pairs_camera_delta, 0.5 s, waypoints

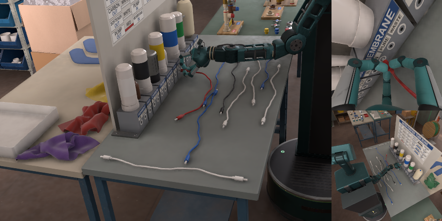R 79 -182 1907, -67 47 57, 66 73 18, 7, tips 0 -7 129, 13 7 136, -13 7 136. Base. Camera 850, -12 -86 -50

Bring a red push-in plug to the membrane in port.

position x=-5 y=-3 z=+1 rotation rx=+0.3 ry=-1.2 rz=+0.9 grip=-7 thumb thumb_x=+0 thumb_y=+4 thumb_z=-2 index index_x=-18 index_y=-10 index_z=-16 middle middle_x=+17 middle_y=-10 middle_z=-16 | base forward=+0 left=+0 turn_left=+0.0
